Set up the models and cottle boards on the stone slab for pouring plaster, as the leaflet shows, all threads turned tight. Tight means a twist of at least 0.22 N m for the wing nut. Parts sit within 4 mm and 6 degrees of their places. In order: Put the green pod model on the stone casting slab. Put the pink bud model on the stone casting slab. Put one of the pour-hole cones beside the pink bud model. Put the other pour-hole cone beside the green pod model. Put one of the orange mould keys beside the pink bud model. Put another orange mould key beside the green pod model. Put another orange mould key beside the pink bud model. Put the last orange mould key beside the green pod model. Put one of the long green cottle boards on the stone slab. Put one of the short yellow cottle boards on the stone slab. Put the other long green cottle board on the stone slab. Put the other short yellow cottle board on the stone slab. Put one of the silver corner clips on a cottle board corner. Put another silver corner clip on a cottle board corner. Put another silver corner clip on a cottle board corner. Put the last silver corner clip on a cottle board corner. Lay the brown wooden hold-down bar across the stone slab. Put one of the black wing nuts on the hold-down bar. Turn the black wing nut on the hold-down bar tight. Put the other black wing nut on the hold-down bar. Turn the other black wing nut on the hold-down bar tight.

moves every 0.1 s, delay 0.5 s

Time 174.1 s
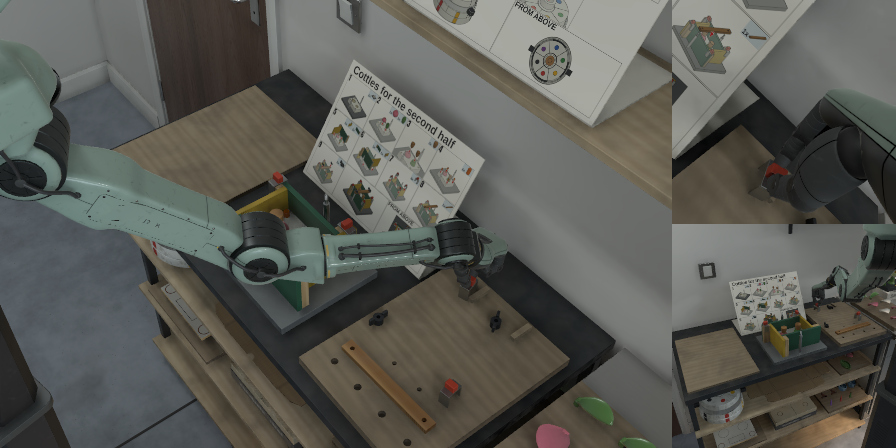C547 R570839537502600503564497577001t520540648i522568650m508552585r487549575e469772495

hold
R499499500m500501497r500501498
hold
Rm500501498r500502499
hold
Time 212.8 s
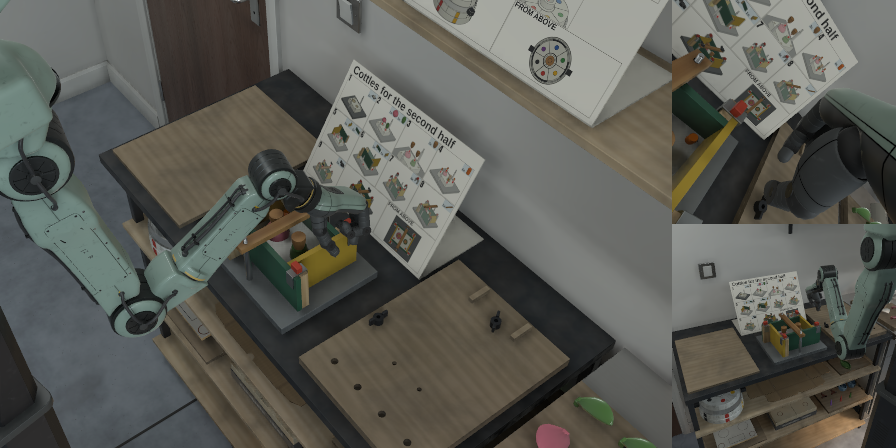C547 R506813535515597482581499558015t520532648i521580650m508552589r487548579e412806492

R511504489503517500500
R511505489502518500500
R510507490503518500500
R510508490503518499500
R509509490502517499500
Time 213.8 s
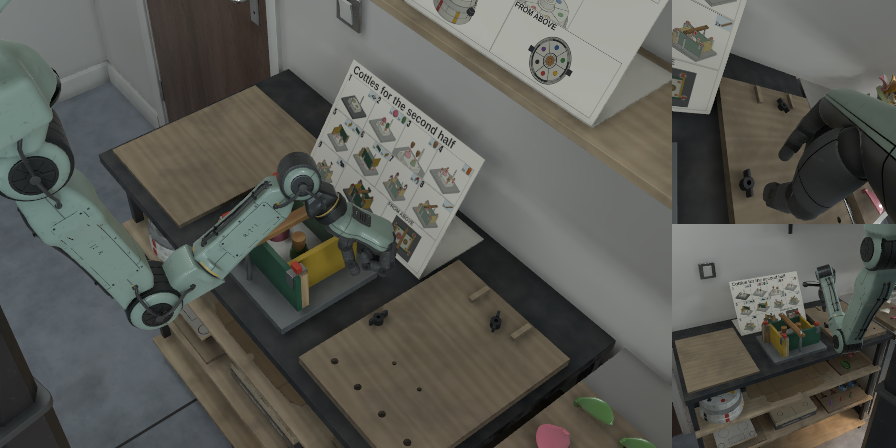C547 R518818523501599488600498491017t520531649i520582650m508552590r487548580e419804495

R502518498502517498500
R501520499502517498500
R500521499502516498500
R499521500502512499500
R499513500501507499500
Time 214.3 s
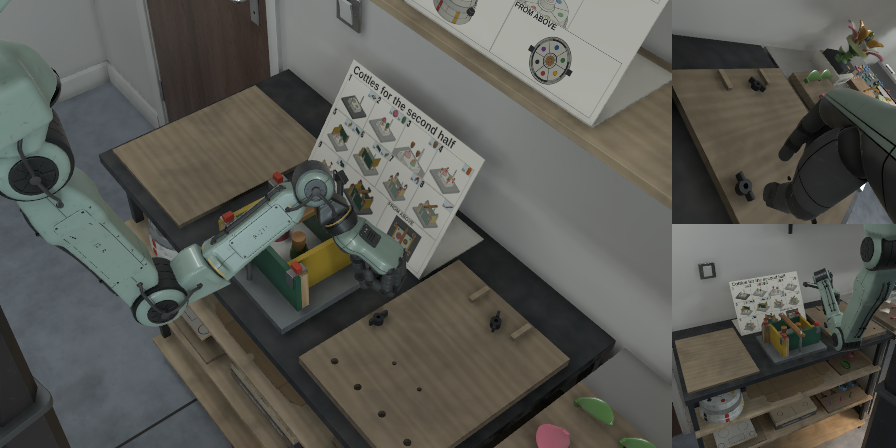C547 R522826518500600494591497458017t520531649i520582650m508552590r487548580e421803496

R500504500
hold
hold
R500509500
R500518500
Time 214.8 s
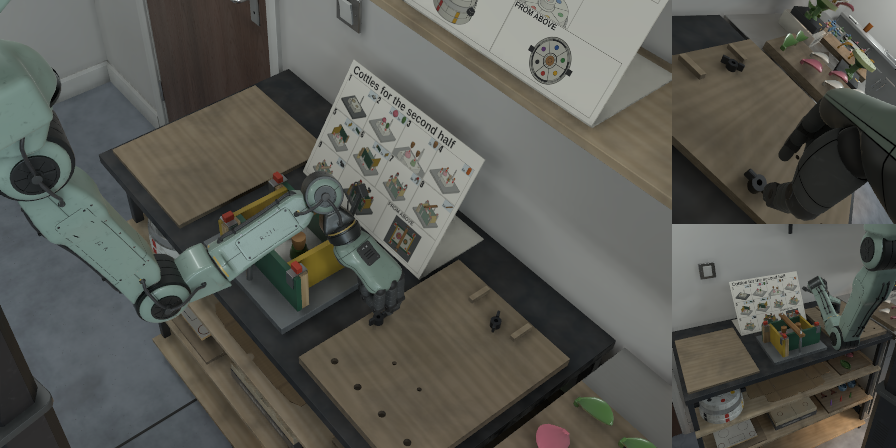C547 R522837518502600498574497433017t520531649i520582650m508552590r487548580e422803498

R500518500500501500500
R500515500
R500512500500500500500
R500509500
R500505500
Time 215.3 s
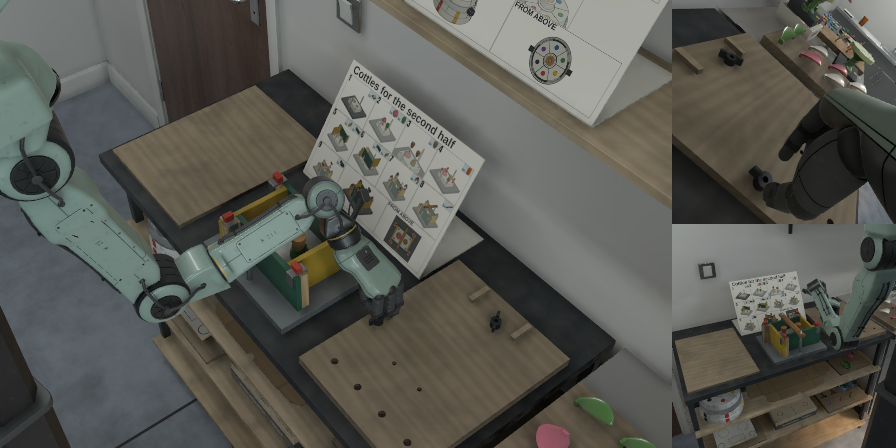C547 R522841518502600498572497431017t520531649i520582650m508552590r487548580e422803498

hold
hold
Rt500502500i501497500
Rt500505500i501493500
Rt500505500
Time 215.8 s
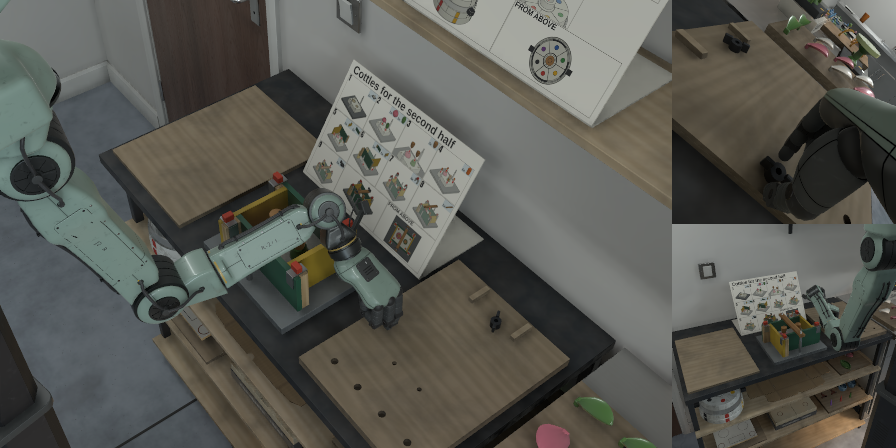C547 R522848518502600498572497430017t520531649i520582650m508552590r487548580e421803498

Rt499505500i500494500
Rt499504500i500494500
Rt500504500i501494500
Rt500501499i500497499
Rt501505499i501494498m500500499r500500498
Rt501509497i501491496m500499496r500500496
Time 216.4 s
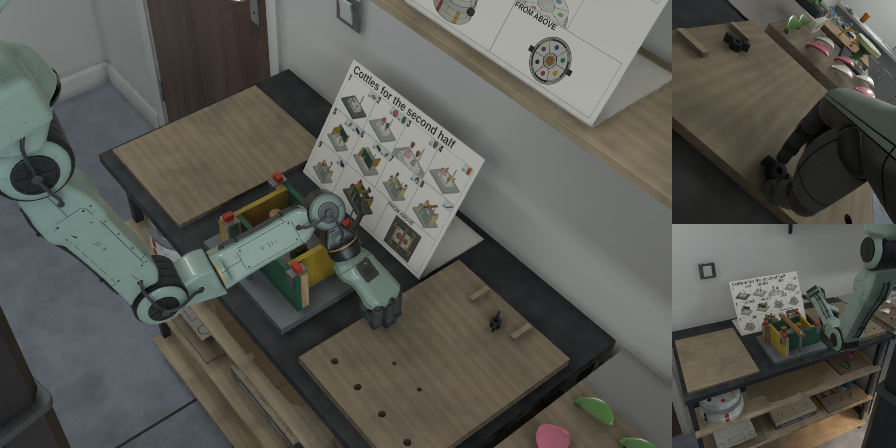C547 R522848518502600498572497430010t520535649i521576650m508552590r487548580e421803497

Rt501511497i501490497
Rt501511497i502490497m500500496r500500496
Rm500500496r500500497
Rm500500496r500500497
Rm500500496r500501497
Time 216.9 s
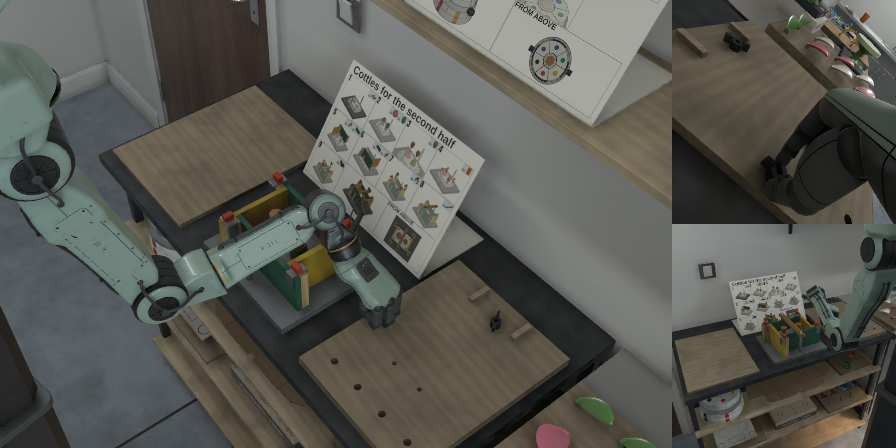C547 R522848518502600498572497430007t519536649i521572650m508552589r487548579e421803497

hold
R500499500i501490497m500500496r500501497
R500495500
R500488500m500500497r500501497
R500476500500498500500m500501498
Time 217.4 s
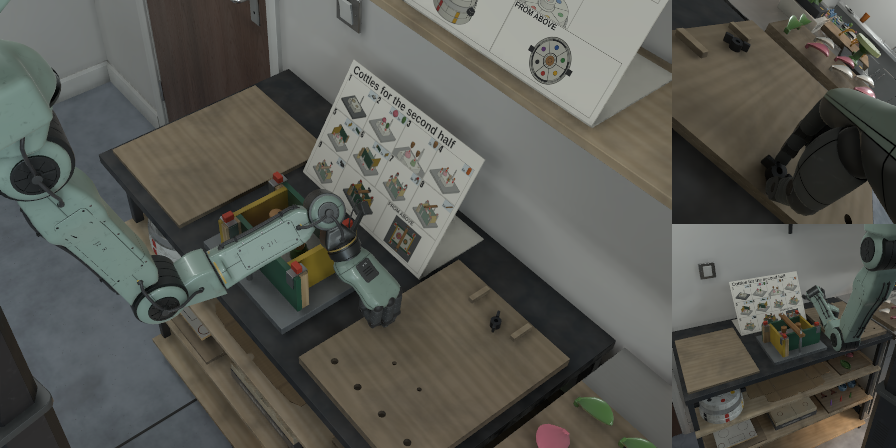C547 R522848518502600498572497430005t520537648i522572650m508552582r487548573e421803497

R500464501500496500500
R498454502500494500500m500502498r500502499
R495450504500492500500
R488452510500491501500
R479457518500491501500
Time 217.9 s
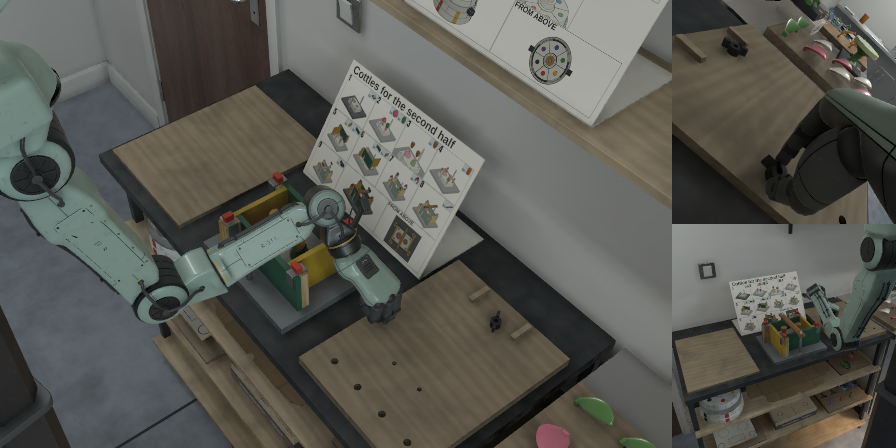C547 R522844518502600498572497431005t520537648i521572650m508552578r487550569e421803498

R470471527500490501500
R463485533499489501500
R463494539499489500500
R467499543500490500500
R474502547500490501500
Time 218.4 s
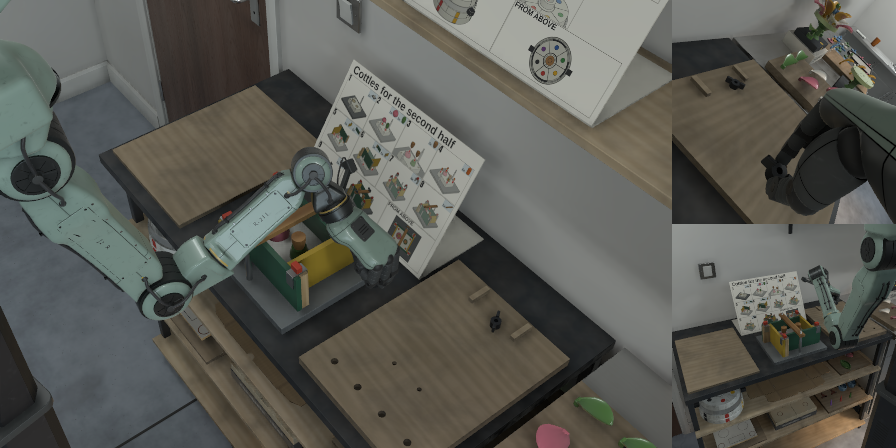C547 R517816522503600499582496443007t520537648i521572650m508554576r487552568e422802500

R481502552500489502500
R489501554501490501500
R495501554501491501500
R498501551501491501500
R500501545501492500500
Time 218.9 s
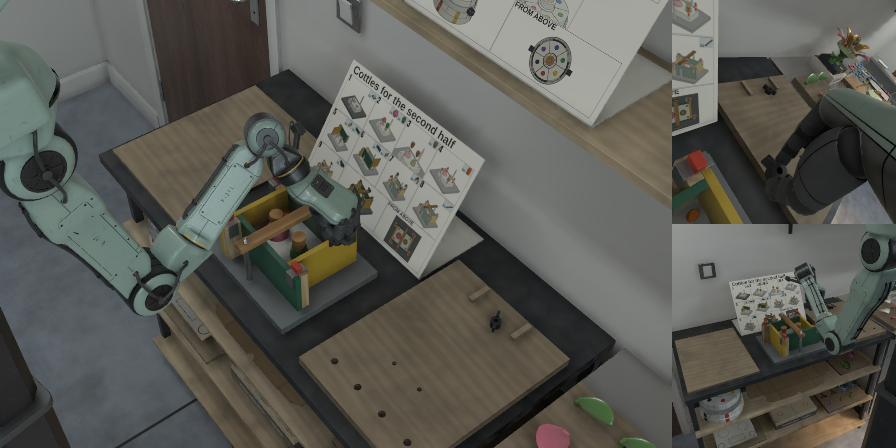C547 R500812541505600498591495459007t520537648i521572650m508554576r487552568e415804502

R500506532501495500500
R500510520
R500508508501499500500
R499503502
hold
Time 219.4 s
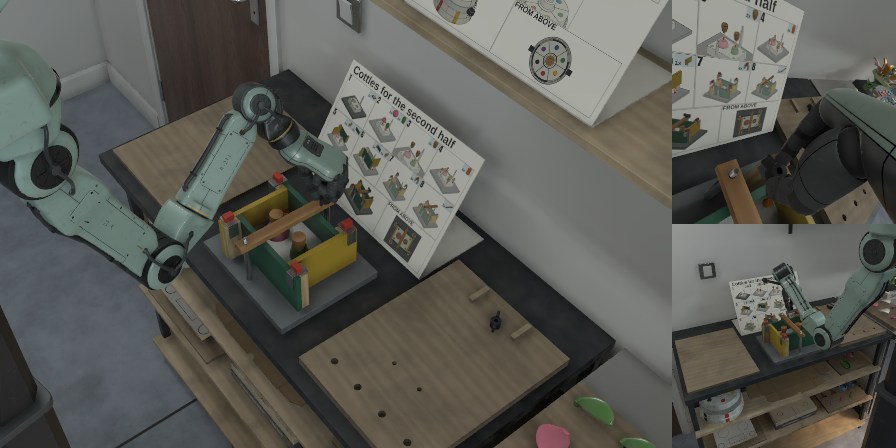C547 R496813572504600498597496477007t520537648i521572650m508554576r487552568e418799516

R500500500
hold
R500502500
R500505499
R500507499
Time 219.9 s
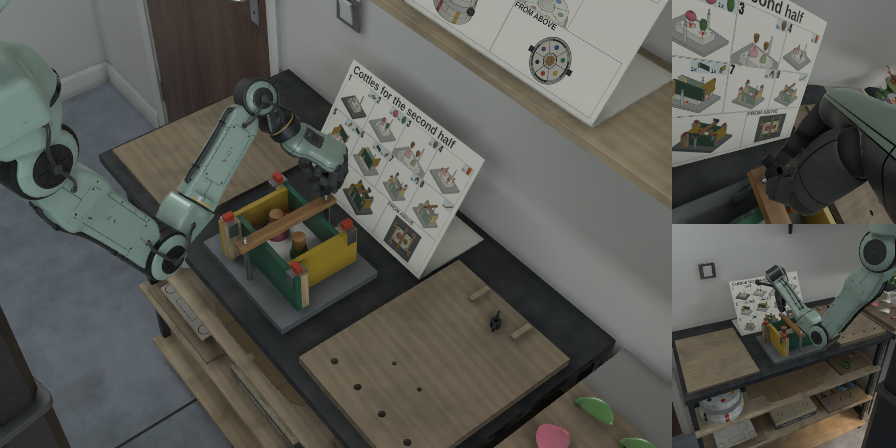C547 R496815577503600499598496479007t520537648i521572650m508554576r487552568e418798518

R499507500
R499506500
R500505500
R500503500
hold
hold
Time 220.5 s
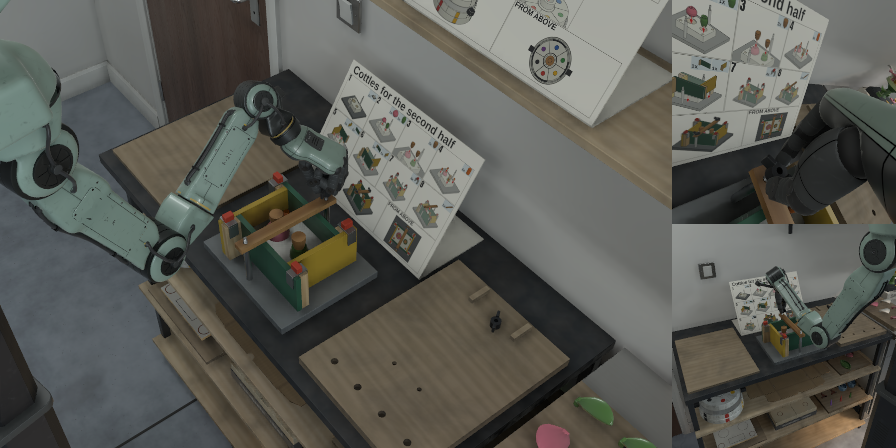C547 R496818577503600499598496479007t520537648i521572650m508554576r487552568e417799517

hold
hold
Rt501505499i501495499
Rt500501500i500500501
Rt500499500i500501500
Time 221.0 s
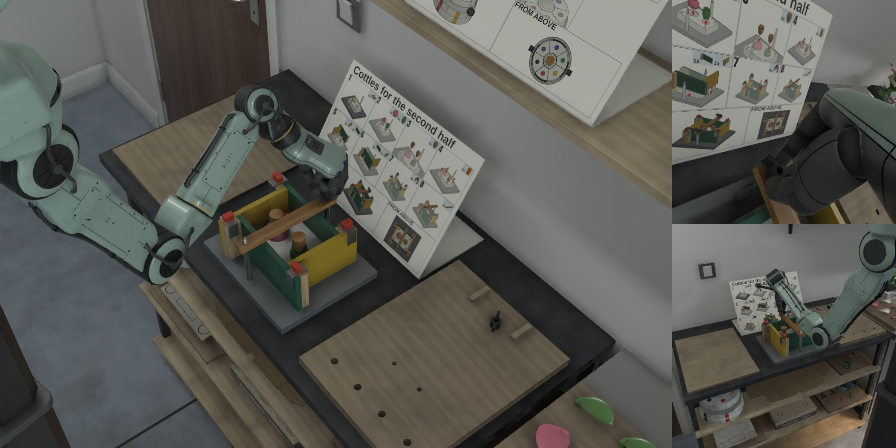C547 R496820577504600499598496479007t520538648i521573651m508554576r487552568e417799517

hold
Rt500499500i500500499
Rt500498500i500501500
Rt500495500i499505500m500500501r500500501
R500500500t500492500i498511499m500500502r500498505
Rt500489500i499512499m500498508r500499506
Rt500489500i499510499m500496508r500499506
R500500500t500494500i500506500m500498509r500499506
Rm500500507r500498505
Rr500498504
hold
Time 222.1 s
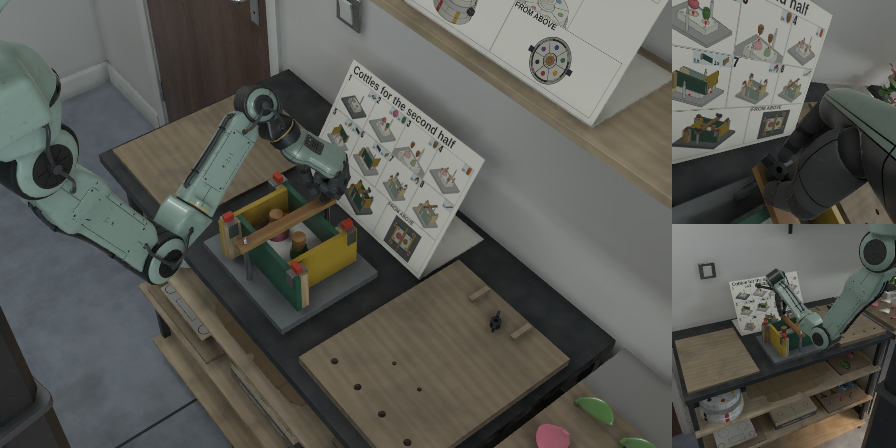C547 R496820577504600499598496479018t520530648i520582650m508554577r487551571e417799517

R506500505
R517501513
R525501513
R528500504
R524500491
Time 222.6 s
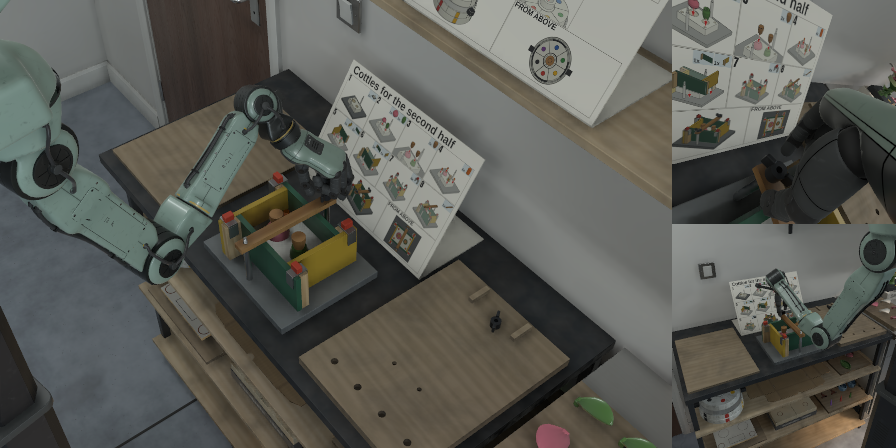C547 R496820577504600499598496479029t520522648i520590650m508552589r487548579e417799517

R516499479
R504499474t499504500
R490500474t495503500
R479501482t493500500
R472502495t493497500
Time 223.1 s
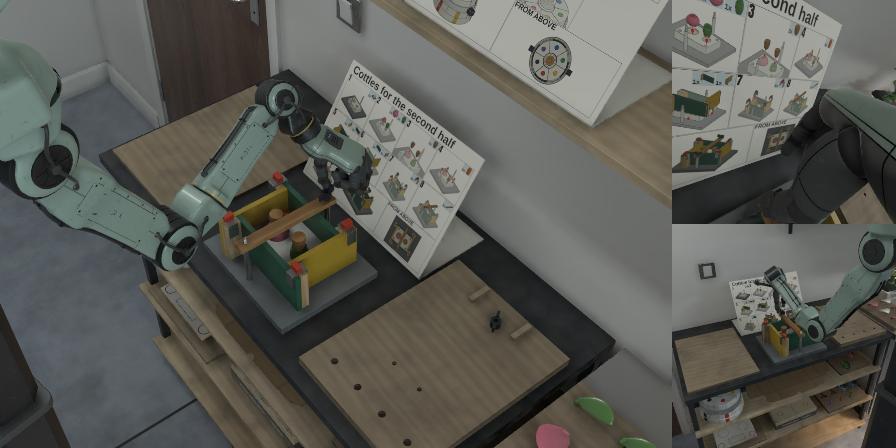C547 R506820581503600499598497479032t519520649i520590650m508552589r487548579e423796521

R475501510t495496500
R484501522t498495500
R497501526t500495500
R511500523t502495500
R521499514t504496501
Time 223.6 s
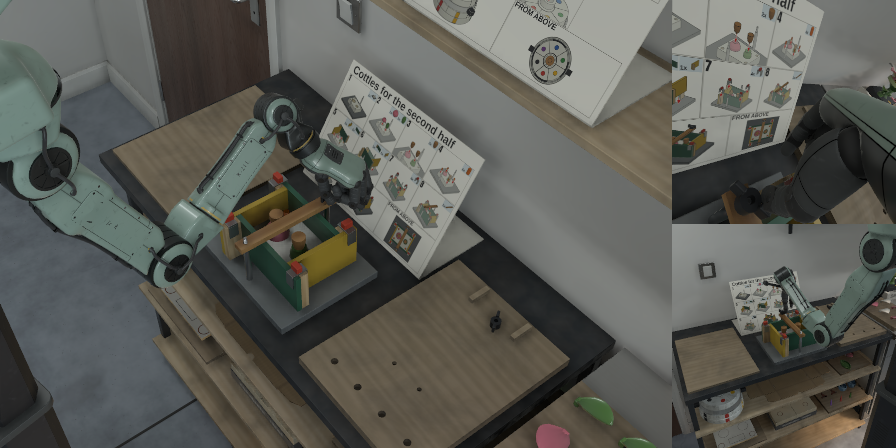C547 R504820570504600500598497479025t519527648i520590650m508552589r487548579e421799515

R526499501t505499501
R522499489t506502500
R514500478t504506500
R501500473t500508499
R487501474t494507499
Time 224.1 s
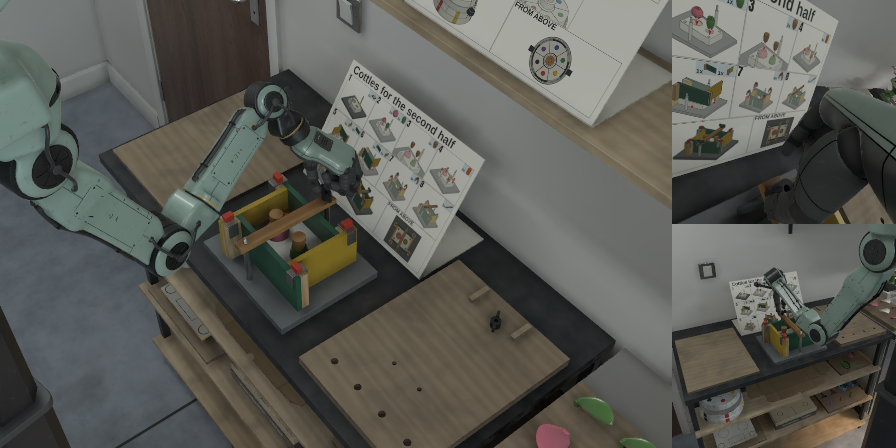C547 R501820581503600499598496479032t514520648i520590650m508552589r487548579e420797519

R477501483t491502500
R472502497t491497500
R476502512t494495501
R486501523t497494501
R500501526
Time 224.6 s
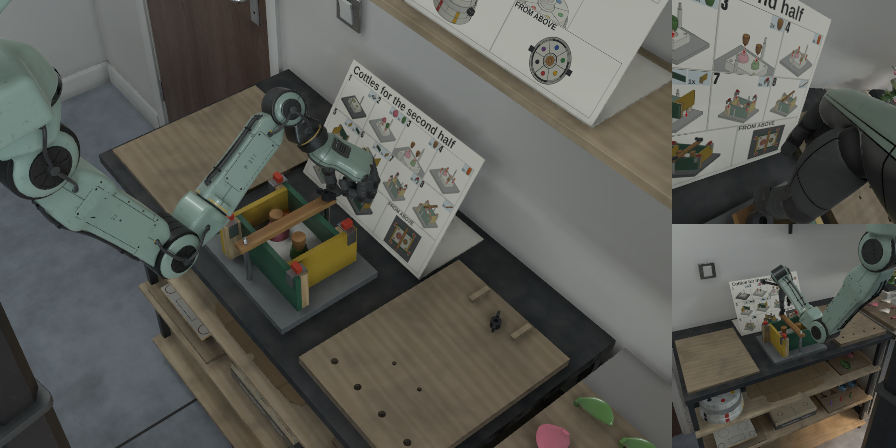C547 R508819573503600500598497479026t527525648i520590650m508552589r487548579e423797518

R514500522t501495500
R522500511t503497500
R525500498t505499500
R521499486t505504500
R512499476t503507500
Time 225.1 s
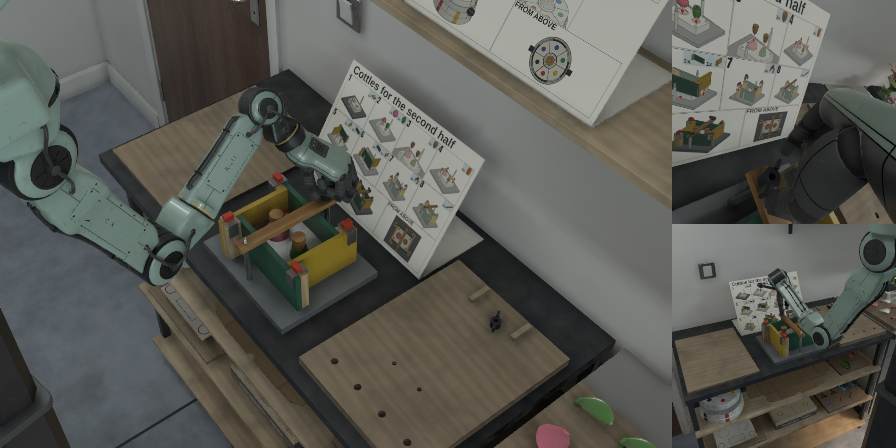C547 R498820577504600499598496479027t515524648i520590650m508552589r487548579e418799516

R498500473t498508500
R485501475t493506500
R475501486t491501500
R472502501t493497500
R478502515t495496500
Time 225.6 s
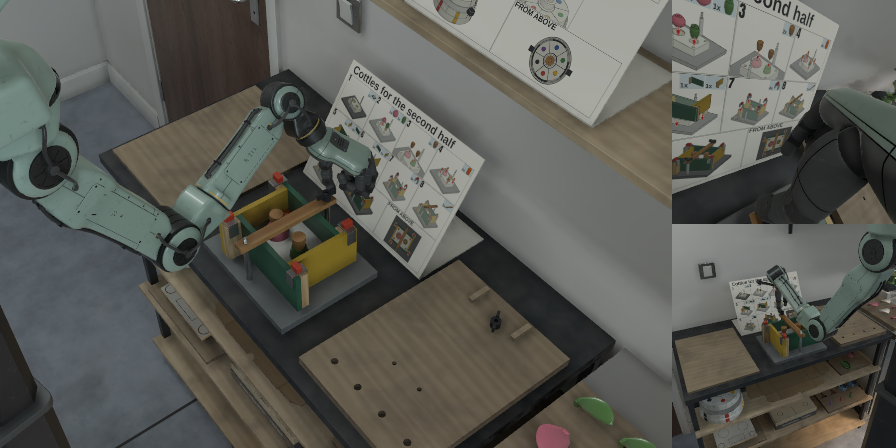C547 R509820578503600499598497479035t524517649i520590650m508552589r487548579e424795521

R489501524t498494500
R503501525
R516500520t502495500
R518499512t504497500
Rt506500500
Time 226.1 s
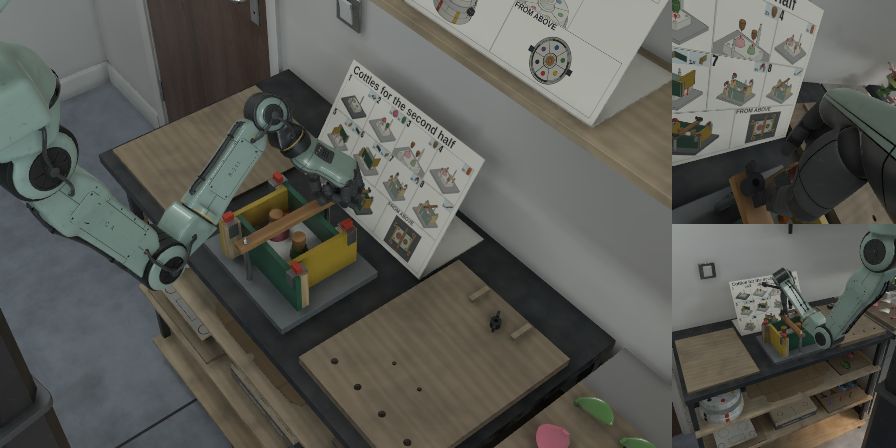C547 R500820572504600500598496479024t517527648i520590650m508552589r487548579e418800514

R502500501
Rt505504500
hold
R506500496t503505500
R516500490t502505500
